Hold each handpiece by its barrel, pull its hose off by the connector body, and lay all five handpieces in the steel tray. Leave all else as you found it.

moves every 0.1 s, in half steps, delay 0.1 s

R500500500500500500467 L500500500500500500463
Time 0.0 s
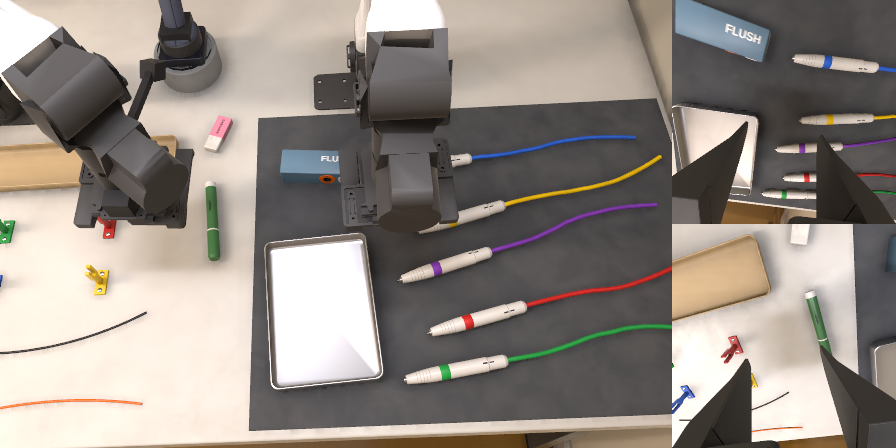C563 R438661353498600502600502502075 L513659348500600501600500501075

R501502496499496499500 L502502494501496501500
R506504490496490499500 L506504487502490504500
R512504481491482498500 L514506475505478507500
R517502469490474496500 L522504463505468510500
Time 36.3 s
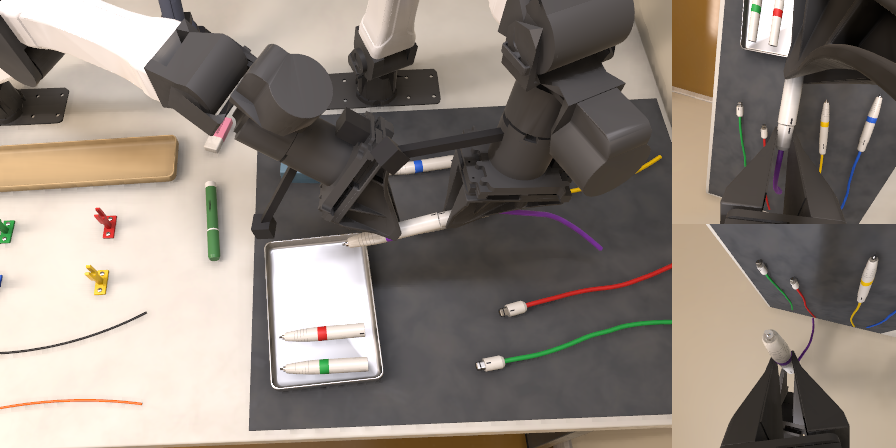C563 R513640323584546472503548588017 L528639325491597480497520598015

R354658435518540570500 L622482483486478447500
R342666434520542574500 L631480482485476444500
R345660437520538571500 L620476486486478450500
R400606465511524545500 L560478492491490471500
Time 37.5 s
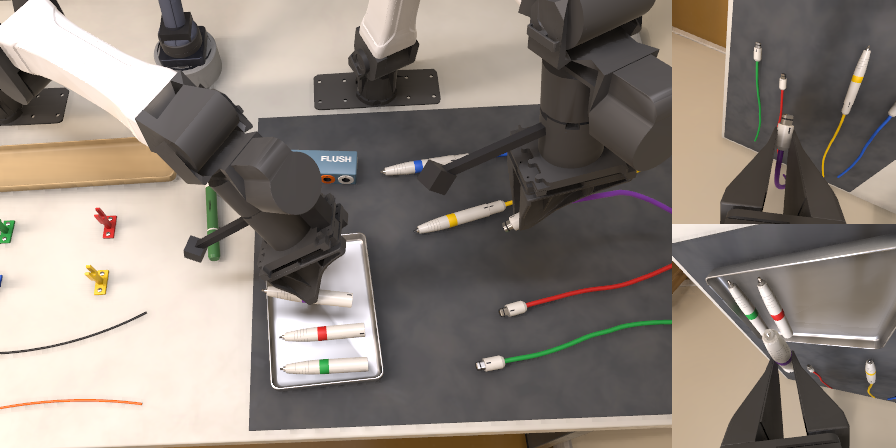C563 R490663314555575464505540591017 L546638323519595476492525596015

R504510501503498500500 L506502502500498503500
R504518501507494498500 L509518514508496509500
R507524504512490495500 L514538526515492519500
R507524501518488492500 L522554536520488526500
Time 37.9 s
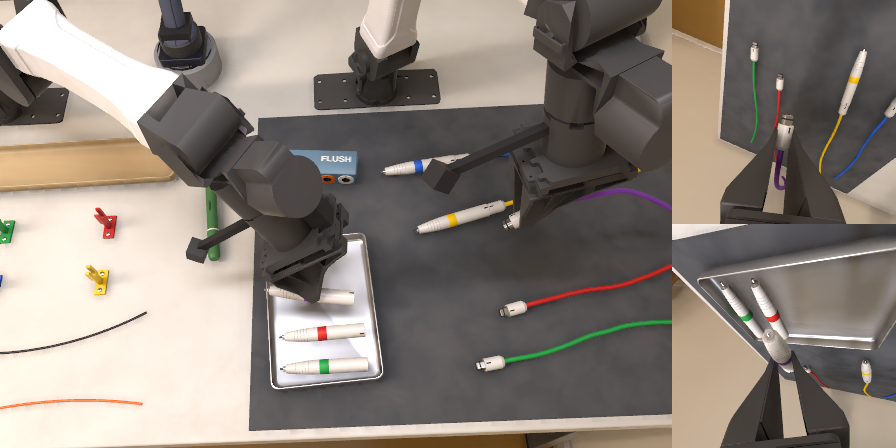C563 R491664315557576468503538593017 L547640325516596479489523597015

R504532498521488492500 L525562541522488530500
R503536497521488492500 L519564541520488531500
R504536498519486490500 L512566535516490533500
R507532501516486491500 L503570527510492533500
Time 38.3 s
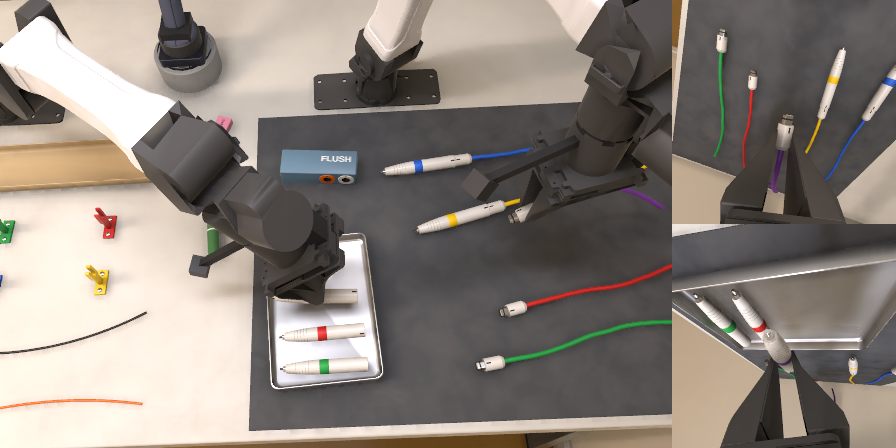C563 R491670315563576483497525597017 L552650331499600492478508597015

R510534501514488491500 L488576516505494534500
R511538499511492491500 L476582508501498535500
R508534499505494494500 L467590501495500536500
R503528500503496497500 L466594496494500534500
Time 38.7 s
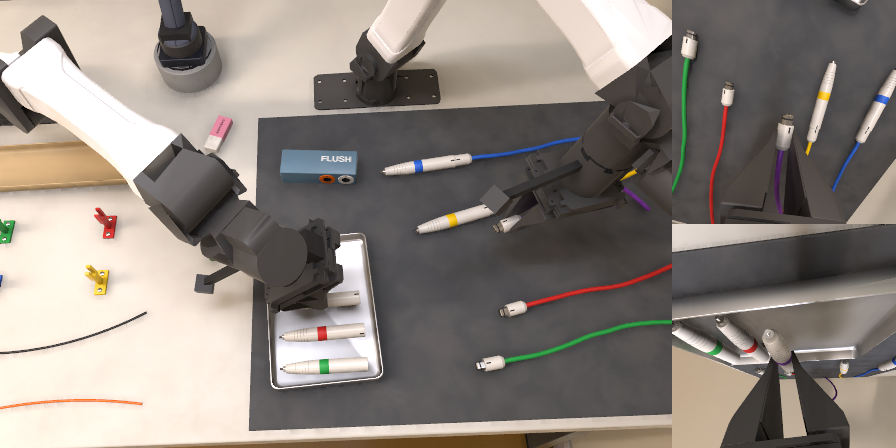C563 R493676316568573494492516598017 L549665334477597494474500597015

R499524499 L470588498495500527500
R500520497 L479578497496500520500
L486558501497500513500
R503506497 L490540502
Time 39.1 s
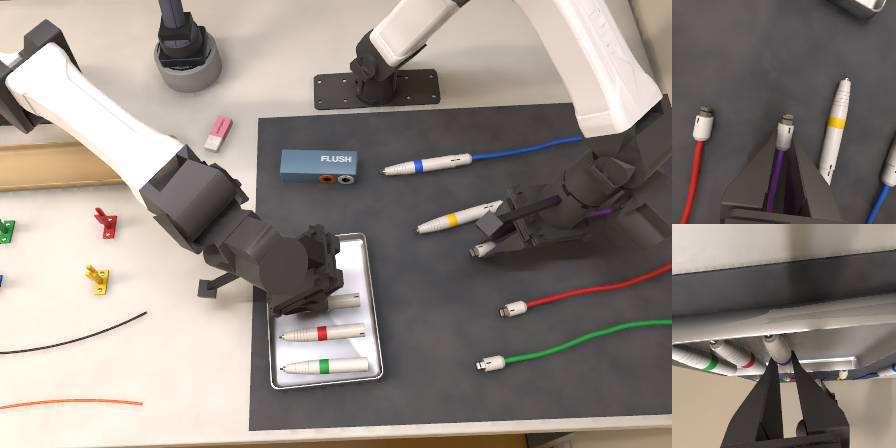C563 R493679316568573495491515598017 L545680333463592490474500597015

L495522503500500506500
hold
hold
R501506499501500499513 L496510502500500503523
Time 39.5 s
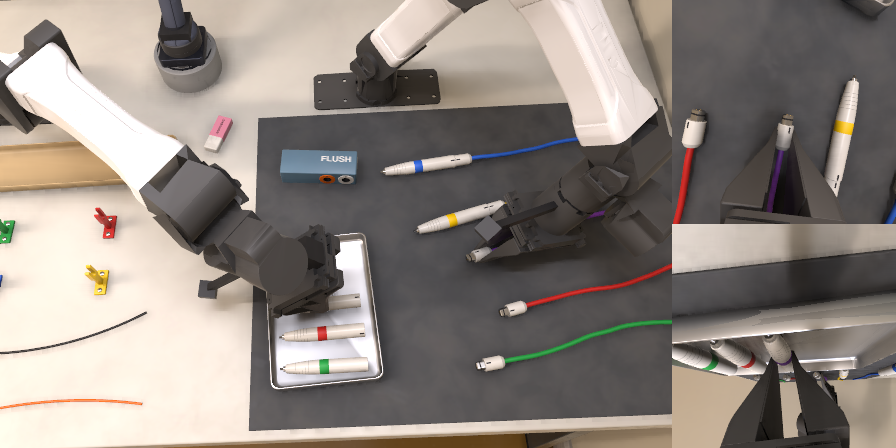C563 R493679316568573495491515598017 L544683333461591489473501596015

hold
hold
L502512494
R500502497 L504508493
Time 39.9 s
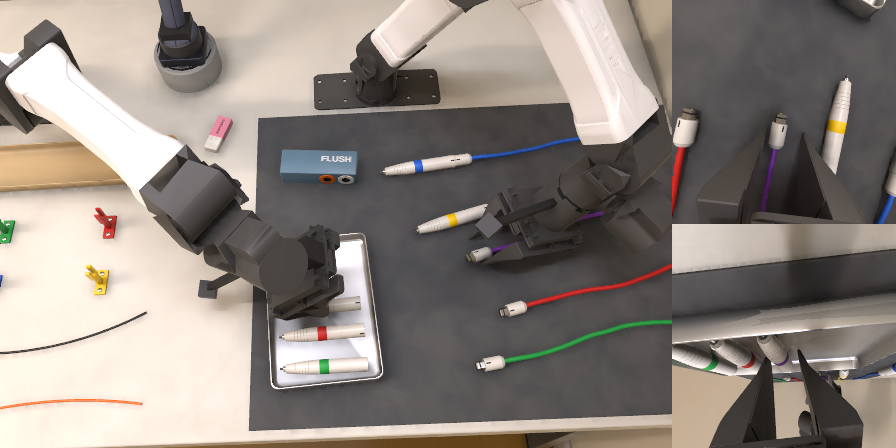C563 R493679316568573495491515598030 L544682334460591490473499596038

R500486497499498499500 L504492490
R499466499 L508468491496500496500
R490438499498500496500 L514440502494500495500
R483416501498500496500 L520422520
